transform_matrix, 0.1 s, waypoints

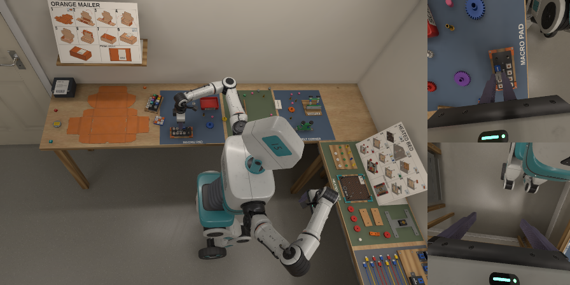R 303 -217 1064, 0 0 -100, 0 100 0, 128. L -264 440 858, 0 0 -100, -1 -100 0, 17. Base. Camera -298 -581 2394, 13 50 -86, 99 -9 10
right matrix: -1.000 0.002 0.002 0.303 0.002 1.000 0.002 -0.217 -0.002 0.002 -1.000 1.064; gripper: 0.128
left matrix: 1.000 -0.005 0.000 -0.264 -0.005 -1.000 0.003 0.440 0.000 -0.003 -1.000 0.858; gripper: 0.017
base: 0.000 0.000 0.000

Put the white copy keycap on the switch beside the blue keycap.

right matrix: -1.000 0.002 0.002 0.303 0.002 1.000 0.002 -0.217 -0.002 0.002 -1.000 1.063
left matrix: 1.000 -0.005 0.000 -0.266 -0.005 -1.000 0.003 0.440 0.000 -0.003 -1.000 0.844; gripper: 0.000
